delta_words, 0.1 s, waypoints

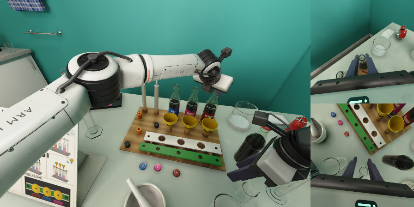R 250 403 182, -15 96 22, 81 0 58, 42. L 280 322 497, 50 71 50, 70 0 -71, 27. Base. Head 12 38. Camera 524, 0 62 79, 100 0 0

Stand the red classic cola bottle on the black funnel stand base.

R down 1 L left 2 up 62 near 5 tipaway 0 close 11 B499500500 E498499
